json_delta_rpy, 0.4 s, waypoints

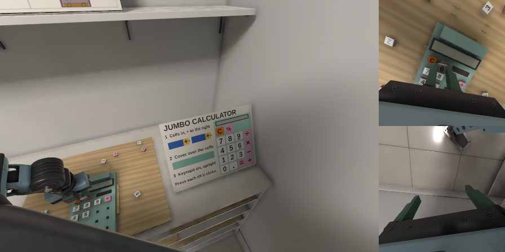R 40 -337 445, 1 0 -100, 62 79 0, 110. L 283 466 867, 16 14 -98, 69 -73 1, 21. Base. Head 12 41. Camera 112 18 1438, 74 16 -66, 21 -98 0

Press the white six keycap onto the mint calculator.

{"right": {"position": {"x": 0.0, "y": -0.1, "z": 0.0}}, "left": {"position": {"x": -31.1, "y": -66.1, "z": -6.2}, "rotation": {"roll": -0.3, "pitch": 0.2, "yaw": -10.7}, "grip": 0.00}, "base": {"forward": 0.0, "left": 0.1, "turn_left": 0.0}}
